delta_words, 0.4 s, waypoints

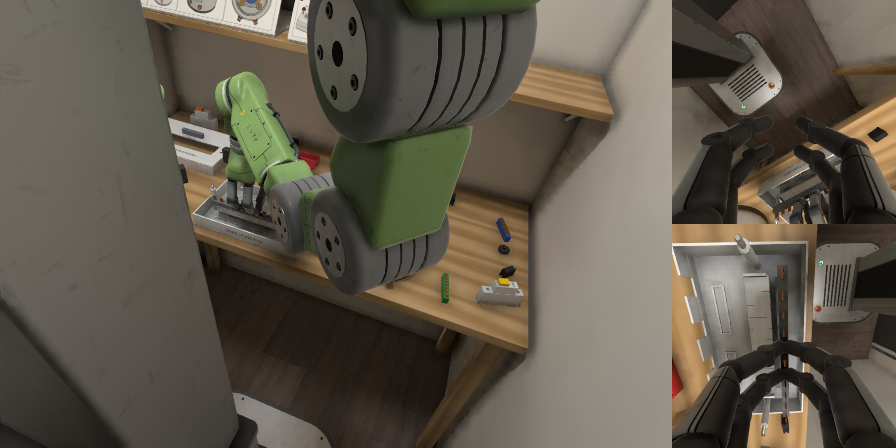R -145 578 662, -1 100 -2, -35 -3 -94, 0, tips 18 -5 146, 18 7 146, -18 7 147, -18 -6 147. L -262 525 513, 0 100 0, -54 0 84, 24, tips 18 20 147, 18 -20 147, -18 -20 147, -18 20 147. Base. Camera 1442, 6 68 73, 100 -8 0

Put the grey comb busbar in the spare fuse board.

R down 22 tipaway 0t500521488i500468478m500467479r500532479 L right 3 up 1 near 1 tipaway 0 close 1t500500499i500500500m500500500r500500500 B500499500
